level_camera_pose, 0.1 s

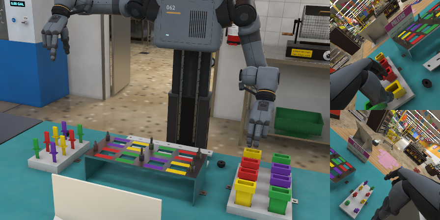R -368 252 1203, 0 100 0, -25 0 -97, 71, tips 17 -13 122, 29 105 124, 6 44 75, -13 40 67. L 320 484 1041, 0 100 0, 32 0 95, 45, tips 17 -16 124, 26 -77 124, 6 -78 124, -13 -40 67. Base. Camera 622, 1 35 94, 100 -4 0
R408563551500600500475500403071t500500500i500500500m500500500r500500500 L580621510500600500532500595045t500500500i500500500m500500500r500500500 B500500500

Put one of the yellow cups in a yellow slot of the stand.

L580624510501600500532500595045
